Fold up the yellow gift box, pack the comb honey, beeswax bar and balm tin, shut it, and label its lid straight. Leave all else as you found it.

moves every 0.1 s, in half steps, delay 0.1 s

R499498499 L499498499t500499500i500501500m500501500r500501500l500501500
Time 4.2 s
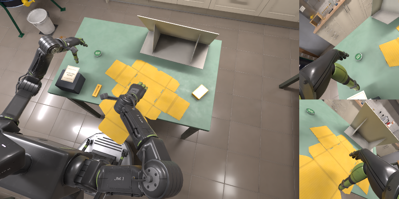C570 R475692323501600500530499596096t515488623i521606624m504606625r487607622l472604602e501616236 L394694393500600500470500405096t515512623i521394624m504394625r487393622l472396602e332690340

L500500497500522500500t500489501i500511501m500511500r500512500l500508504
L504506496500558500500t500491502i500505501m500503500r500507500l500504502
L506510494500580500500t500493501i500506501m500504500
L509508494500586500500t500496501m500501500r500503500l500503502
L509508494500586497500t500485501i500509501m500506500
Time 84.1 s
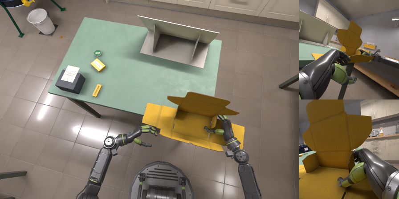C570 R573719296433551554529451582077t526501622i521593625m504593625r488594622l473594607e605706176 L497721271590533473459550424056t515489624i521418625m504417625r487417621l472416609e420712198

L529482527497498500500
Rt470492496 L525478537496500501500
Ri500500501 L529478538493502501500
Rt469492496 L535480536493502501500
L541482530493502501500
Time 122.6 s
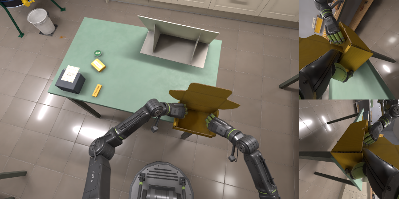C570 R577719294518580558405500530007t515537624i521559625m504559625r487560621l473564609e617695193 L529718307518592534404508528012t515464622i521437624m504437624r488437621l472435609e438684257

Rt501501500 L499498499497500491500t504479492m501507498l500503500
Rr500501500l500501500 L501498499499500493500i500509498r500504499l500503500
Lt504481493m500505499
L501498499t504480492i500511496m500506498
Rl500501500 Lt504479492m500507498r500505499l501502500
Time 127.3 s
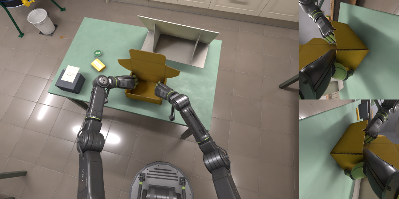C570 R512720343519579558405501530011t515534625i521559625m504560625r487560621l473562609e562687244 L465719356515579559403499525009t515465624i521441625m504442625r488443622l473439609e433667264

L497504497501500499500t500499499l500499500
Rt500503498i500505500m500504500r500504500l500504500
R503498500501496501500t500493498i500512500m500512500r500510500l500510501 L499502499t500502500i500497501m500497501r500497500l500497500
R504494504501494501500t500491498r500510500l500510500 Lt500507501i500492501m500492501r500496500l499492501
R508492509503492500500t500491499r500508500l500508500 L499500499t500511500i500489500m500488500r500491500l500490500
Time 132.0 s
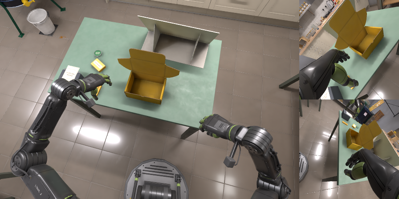C570 R550677278500600500427500568010t515534625i521559625m504559626r487560621l473562609e605680224 L433679331499600500439500421081t515502625i521406626m504405625r488404622l473404606e377654252

B528554483
B530556482
B530556482
B528554483
B526550484
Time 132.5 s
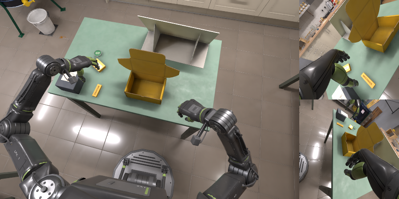C570 R528677296500600500432501573010t515534625i521559625m504559626r487560621l473562609e580680237 L415680356500600500433500425081t515502625i521406626m504405625r488404622l473404606e355654281

B523544485
B519536488
B515528491
B510518494
B504508497
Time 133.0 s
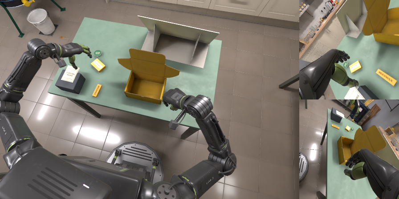C570 R515677306501600500435501576010t515534625i521559625m504559626r487560621l473562609e565680245 L405680371500600500430500428081t515502625i521406626m504405625r488404622l473404606e342653299

hold
hold
hold
hold
hold
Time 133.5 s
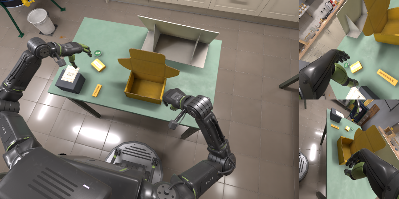C570 R516677306500600500435500576010t515534625i521559625m504559626r487560621l473562609e565680245 L405679371500600500430500428081t515502625i521406626m504405625r488404622l473404606e342654299

hold
hold
hold
hold
hold
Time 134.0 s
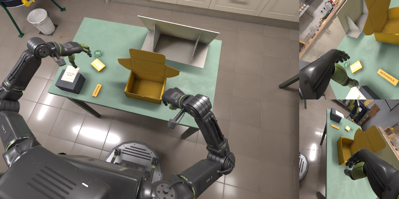C570 R515677306500600500435500576010t515534625i521559625m504559626r487560621l473562609e565680245 L405680371500600500430500428081t515502625i521406626m504405625r488404622l473404606e342654299

R501508499e499510501 L501508499e501510501
R500522497e499524501 L501522499e501524501
R500532497e500534503 L500532497e501536501
R500532497e500534503 L500530497e501536501
R501520499e500522503 L500518497e501524501
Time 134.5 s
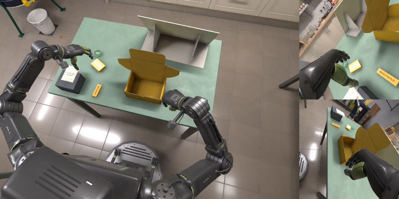C570 R515684306500600500435500576010t515534625i521559625m504559626r487560621l473562609e565687245 L405686371500600500430500428081t515502625i521406626m504405625r488404622l473404606e342660299

hold
hold
hold
hold
hold
L512524533
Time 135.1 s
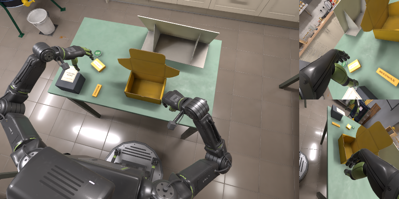C570 R516685306500600500435500576010t515534625i521559625m504559626r487560621l473562609e565688245 L405687371500600500430500428081t515502625i521406626m504405625r488404622l473404606e342661299

L525550568
R500500500 L530560582
L528554577500502500500
L518530544
L507506513
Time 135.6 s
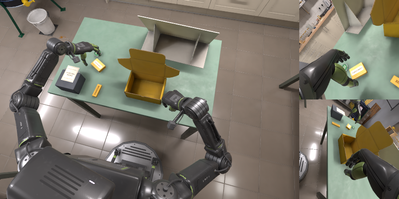C570 R516685306500600500435500576010t515534625i521559625m504559626r487560621l473562609e565688245 L411700389500600499430499429081t515501625i521406626m504405625r488404622l473404606e356666309

hold
hold
L497536500r500502500l500502501
L496572501t500496501i500502501m500501500r500505500l500504502
L494578500t500496500i500504500m500504500r500504500
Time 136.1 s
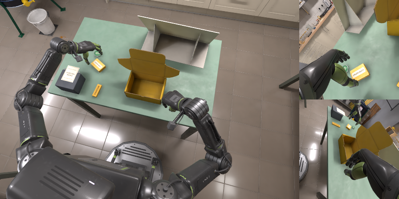C570 R516685306500600500435500576010t515534625i521559625m504559626r487560621l473562609e565688245 L411706389500600500430500429081t515501625i521406626m504405625r488405622l473405607e357670308

L494566500m500505500
L496552499r500501500
L499538499i500499500m500501500
L501518499t500494500i500502500m500502500
Lt500499500i500501500m500501500
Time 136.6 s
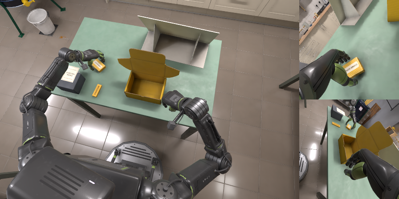C570 R515685306500600500435500576010t515534625i521559625m504559626r487560621l473562609e565688245 L410721390500600500430500429073t515497625i521409626m504410625r488409622l473408608e358675307

L500498497t500495500i500504500m500502500
Lt500502500i500499500m500499500
Lt500497500i500504500m500505500r500505500l500505501
Lt500497500i500504500
Li500504500m500505500r500505500l500506501
Lt500497500i500504500m500505500r500505500l499505500
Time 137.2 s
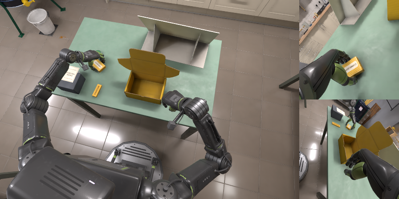C570 R515685306500600500435500576010t515534625i521559625m504559626r487560621l473562609e565688245 L410722390500600500430500429062t515492625i521415626m504415626r488413622l473413609e358675307

Lt500497500i500504500m500505500r500505500
Lt500497500i500504500m500505500r500505500l500504500
Lt500497500i500505500m500505500r500505500l500504500
Lt500497500i500505500m500501500r500505500l500505500
Lt500501500i500505500r500505500l500504500
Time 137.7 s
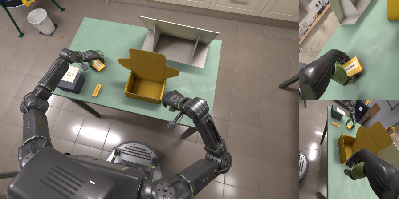C570 R515685306500600500435500576010t515534625i521559625m504559626r487560621l473562609e565688245 L410722390500600500430500429054t515489625i521420626m504421626r488421622l473420609e358675307

Lt500497500i500501500m500501500r500501500l500504500
Lt500491499i500502499m500503499
Lt500487499i500503499m500504499r500501500
Lt500489499m500503499r500501500
Lt500489499i500506499m500505499l500501500
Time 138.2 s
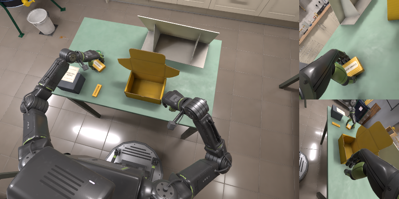C570 R515685306500600500435500576010t515534625i521559625m504559626r487560621l473562609e565688245 L410722390500600500430500429052t516488624i521422625m504422625r488422622l473425609e358675307

hold
Lt499489499i500506500
hold
L500492497
L500464497e494478506
L500432497e493470507
L503406489e490466507
L510394476500504500500e489462506
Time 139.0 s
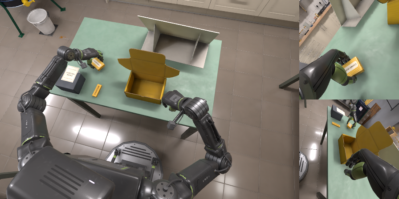C570 R515685306500600500435500576010t515534625i521559625m504559626r487560621l473562609e565688245 L410712389500600500430500429052t515488624i521422626m504422625r488422622l473425609e356670308

L516394456500510500500e483464500
L525400439500512500500e480470494
L532410430500514500500e484474496
L537416430499516499500e493474501
L549428433497520500500e506478509
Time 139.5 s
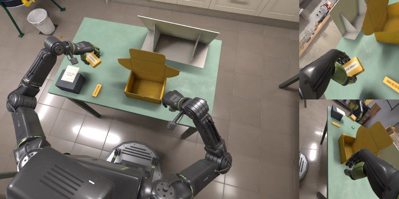C570 R515685306500600500435500576010t515534625i521559625m504559626r487560621l473562609e565687245 L417685375500600501423500436052t515488624i521422626m504422625r487422622l473425609e351661307

L561442434499524501500e518484516
L575456434500530500500e530488521
L587468434499536499500e539492526
L594478436499538499500
L601484437500538500500
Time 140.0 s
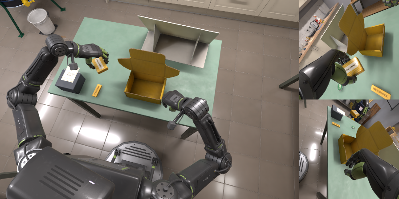C570 R515685306500600500435500576010t515534625i521559625m504559626r487560621l473562609e565688245 L436673357500600500408500460052t515488624i521422626m504422625r487422622l473425609e360658313

L601484437500538500500
L601486437500538500500
L598488440500538500500
L597494444500536500500
L591510458499534499500
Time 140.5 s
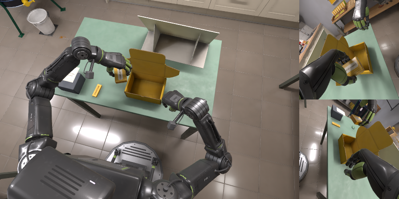C570 R516685306500600500435500576010t515534625i521559625m504559626r487560621l473562609e565688245 L464670341499600500400499496052t515488624i521422626m504422625r487422622l473425609e381657321

L584530474499530499500
L572554494501524499500e561520502
L565574509501520499500e557526498
L559588517499518499500e558534493
L554588520500516500500
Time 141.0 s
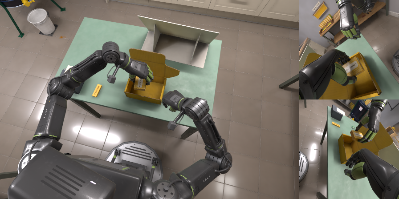C570 R516685306500600500435500576010t515534625i521559625m504559626r487560621l473562609e565688245 L486684338500600500402500521052t515488624i521422626m504422625r487422622l473425609e400663321

L531554514501508499500
hold
hold
hold
hold
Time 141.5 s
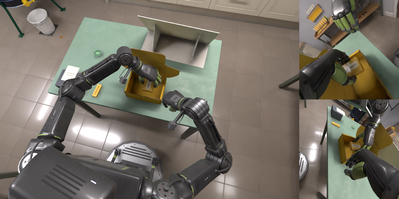C570 R516685306500600500435500576010t515534625i521559625m504559626r487560621l473562609e565688245 L492694340500600500403500526052t515488624i521422626m504422625r487422622l473425609e404666320

L499498499
hold
L497498500
hold
hold
hold
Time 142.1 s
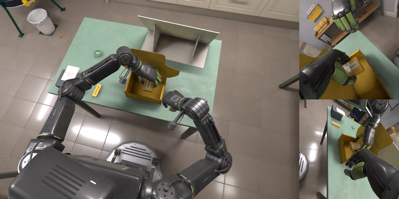C570 R516685306500600500435500576010t515534625i521559625m504559626r487560621l473562609e565688245 L492694341500600500403500526052t515488624i521422626m504422625r487422622l473425609e404666320

L499544499
L500588497
L499600499
L499586499t499489499m500504500r500502499
L499566499
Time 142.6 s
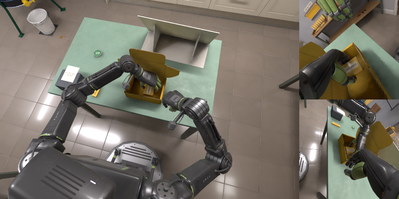C570 R516685306500600500435500576010t515534625i521559625m504559626r487560621l473562609e565688245 L492714341500600500403500526052t515488624i521422626m504422625r487422622l473425609e404677317

L500542497t499492499i500504499m500503499
L499518499t500497500i500501500m500501500r500501500
L497504497t500501500i500499500m500499500r500499501l500499500
Lt500503500i500496500m500496500r500496501l500496500
Lt500505500i500495500m500495500r500494500l500494500
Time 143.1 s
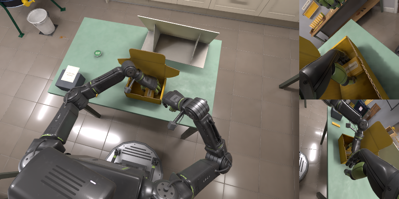C570 R516685306500600500435500576010t515534625i521559625m504559626r487560621l473562609e565688245 L493721340500600500403500526055t515491624i521420626m504420626r487420622l473424609e404680316

Lt500507500i500491500m500491500r500490500l500486499
Lt500504500
Lt500501500i500496500r500496500l500492499
hold
Lt500499500
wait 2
L499462499
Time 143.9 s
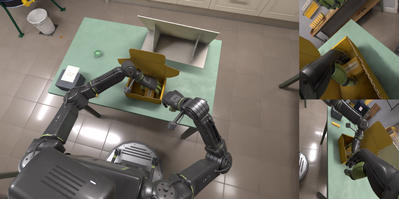C570 R516685306500600500435500576010t515534625i521559625m504559626r487560621l473562609e565688245 L493720340500600500403500526068t515495624i521412626m504411626r487411622l473410608e404680316

L497424500t500495500i500504500m500505500r500504499l500507501e498460516
L486402500
L469400500i500504500m500505500r500505500
L435420502500502500500t500496500i500504500m500504500r500504500
L404446505500504500500i500501500m500501499
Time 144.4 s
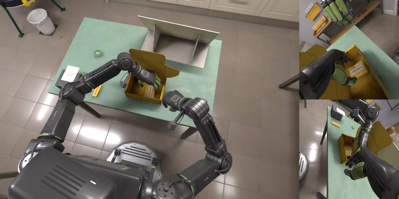C570 R516685306500600500435500576010t515534625i521559625m504559626r487560621l473562609e565688245 L490702341500600500403500526060t515491624i521416626m504416626r487415621l473416609e401671319

L385462506500504500500t500492500i500504500m500503499
L378470507499504501500t500499500i500501500m500501500
L378478507499506501500t500495500i500504500m500503500e410492485
L380488506t500502500i501500500m500500501e408492478
L380502506499504499500
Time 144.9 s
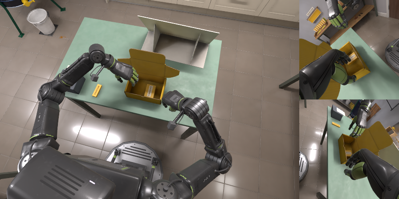C570 R516685306500600500435500576010t515534625i521559625m504559626r487560621l473562609e565688245 L456691343500600501405500530050t515485625i521420626m504420625r487418621l473416609e372668316

L380514506497504500500i500499500m500499500
L381524508499504501500
L381532508501506501500
L383536506
L391534506499504501500
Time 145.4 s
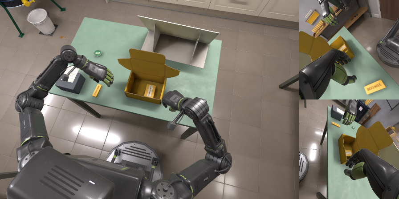C570 R516685306500600500435500576010t515534625i521559625m504559626r487560621l473562609e565688245 L423697345500600501406500534052t515487624i521419626m504419625r487418621l473416609e350670304

L433520504
hold
L501498499
hold
hold
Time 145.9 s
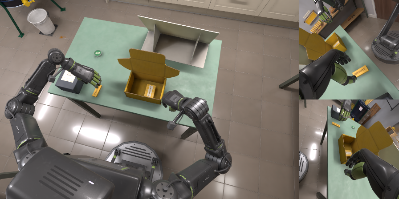C570 R516685306500600500435500576010t515534625i521559625m504559626r487560621l473562609e565688245 L412701346500600500406500535052t515487624i521419626m504419625r487418621l473416609e346670301

hold
hold
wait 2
L500534497t500497500i500502500m500501500r500502500l500502500e497508494
L500570497t500492499i500504499m500502499r500505500l500505500e496516490
L499576499t500498500i500501500m500501500
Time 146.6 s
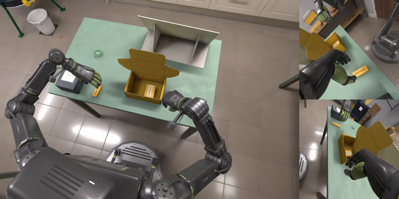C570 R516685306500600500435500576010t515534625i521559625m504559626r487560621l473562609e565688245 L412706346500600500406500535051t515485624i521420626m504420625r487419621l473418609e346671300

L499566499t500495500i500503500m500503500
L499554499t500500501i500501500m500500501
L500538497t500495500i500504500m500501500
L500518497t500502500i500501500m500502500
hold
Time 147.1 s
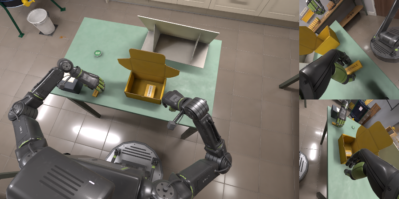C570 R515685306500600500435500576010t515534625i521559625m504559626r487560621l473562609e565688245 L411722346500600500406500535042t515480625i521424625m504422625r487423621l473421609e346676298

L500498500
hold
Lt500495500i500505500m500505500r500505500l500504500
hold
Lt500495500i500505500m500505500r500505500l500504500
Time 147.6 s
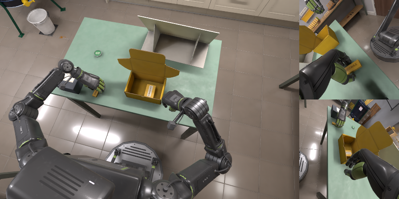C570 R515685306500600500435500576010t515534625i521559625m504559626r487560621l473562609e565688245 L411722346500600500406500535037t515479625i521428625m504427625r487427621l473424609e346676298

Lt500496500i500505500m500505500r500505500l500504500
Lt500496500i500505500m500505500r500504500l500504500
Lt500496500i500505500m500505500r500505500l500505500
Lt500495500i500505500m500505500r500504500l500505500
Lt499500500i500505500m500505500r500504500l500505500
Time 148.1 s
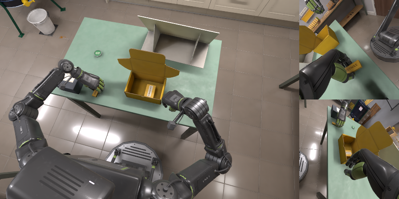C570 R515685306500600500435500576010t515534625i521559625m504559626r487560621l473562609e565688245 L411722346500600500406500535026t515475625i521434626m504433625r487433621l473430609e346676298

Lt500498499i500501499m500501499r500506500l500507500
Lt500492498i500502499
Lt501486497i500503499m500500499
Li500505499m500502499r500501500
Lt500489498r500502499
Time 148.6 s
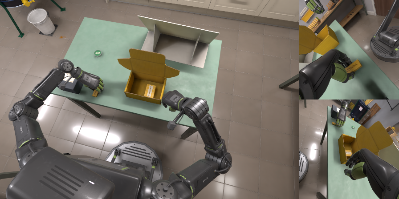C570 R515685306500600500435500576010t515534625i521559625m504559626r487560621l473562609e565688245 L411722346500600500406500535024t516473624i521434626m504435625r487437622l473438609e346676298

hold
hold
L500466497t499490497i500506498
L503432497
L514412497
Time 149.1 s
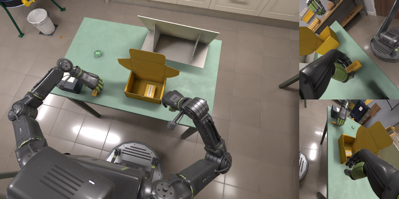C570 R515685306500600500435500576010t515534625i521559625m504559626r487560621l473562609e565688245 L411717346500600500406500535024t516473624i521434625m504435625r487437622l473438609e346675298

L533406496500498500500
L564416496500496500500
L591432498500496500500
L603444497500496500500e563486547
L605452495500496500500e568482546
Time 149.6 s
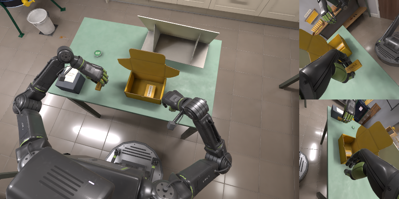C570 R516685306500600500435500576010t515534625i521559625m504559626r487560621l473562609e565688245 L430694346500600500405500532016t515468623i521438624m504436624r487438621l473438609e357669309

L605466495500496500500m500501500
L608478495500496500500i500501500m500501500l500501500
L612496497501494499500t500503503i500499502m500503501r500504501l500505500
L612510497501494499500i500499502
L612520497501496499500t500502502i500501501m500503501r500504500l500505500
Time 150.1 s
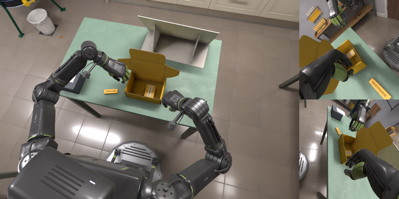C570 R516685306500600500435500576010t515534625i521559625m504559626r487560621l473562609e565688245 L461691345500600500404500528012t515466624i521439625m504439625r487441622l473441609e379667318

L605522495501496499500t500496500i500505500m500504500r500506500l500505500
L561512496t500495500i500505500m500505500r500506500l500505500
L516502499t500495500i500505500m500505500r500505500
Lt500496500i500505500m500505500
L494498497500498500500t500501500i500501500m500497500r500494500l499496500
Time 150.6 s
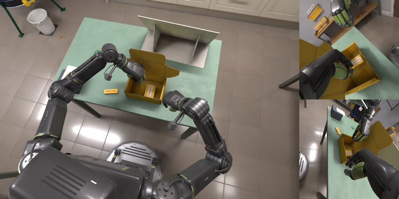C570 R516685306500600500435500576010t515534625i521559625m504559626r487560621l473562609e565688245 L476694345500600500404500526002t515462624i521445626m504445625r487448622l473447609e391668320

L475490483500474500500t500517500i500484500m500485500r500482501l499481500
L445482467500442500500t500526500i500474500m500478500r499471500l499475501
L425480458500424500500i500480500m500484500r500477499l500479500
L423480456500418500500i500487500m500487500l500487499
L427486463499418499500t500505500l501493499
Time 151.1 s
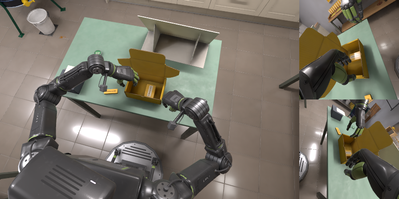C570 R516685306500600500435500576010t515534625i521559625m504559626r487560621l473562609e565688245 L463691338499600500402499482045t515484625i521423626m504425625r487421622l472422610e375669317

L431496475499418499500m500495500
L435510491500418500500
L439522504500418500500
L442534518499418499500
L446544531497418500500
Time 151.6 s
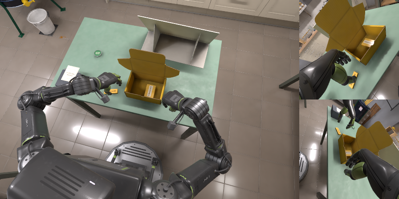C570 R516685306500600500435500576010t515534625i521559625m504559626r487560621l473562609e565688245 L444694336501600500450501413053t515488625i521420626m504419625r487419621l473417609e358670309

L447550538499418501500
L447550541501418501500
L463536528501442501500
L487516510499476501500
hold
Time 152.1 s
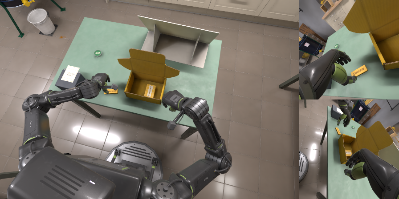C570 R516685306500600500435500576010t515534625i521559625m504559626r487560621l473562609e565688245 L433705344501600500506500400053t515488625i521420626m504419625r487419621l473417609e360676308

L500498497
Lt500496500i500503500m500502500r500502500l500502500
L500530500500502500500m500501500r500504500l500504500
L500572500500504500500t500498500m500501500r500501500l500501500e489522483
L500584497t500497500i500502500m500501500r500503500l500502500
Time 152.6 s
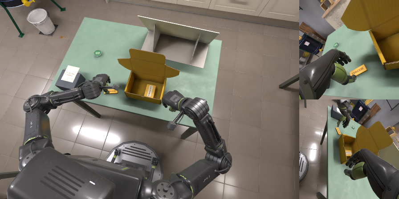C570 R516685306500600500435500576010t515534625i521559625m504559626r487560621l473562609e565688245 L433713344500600500504500400048t515484625i521422626m504420625r487421621l473420609e359678306

L499566499t500499500r500501500
L500538497t500497500i500503500r500502500
Lt500499500i500501500m500503500
L500500497
Li500499499
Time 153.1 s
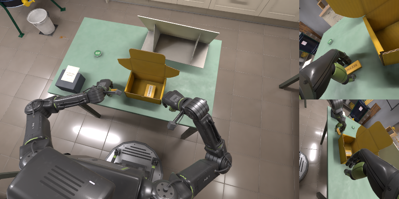C570 R516685306500600500435500576010t515534625i521559625m504559626r487560621l473562609e565688245 L433722344500600500504500400044t515482625i521424626m504423625r487423621l473421609e358682304

Lt500498500i500504499m500502500r500502500l500502500
Lt500495500i500506500m500505500r500505500l500504500
Li500504500m500505500l500504500
Lt500495500i500504500m500505500r500505500l500504500
Lt500495500i500505500m500505500r500504500l500504500
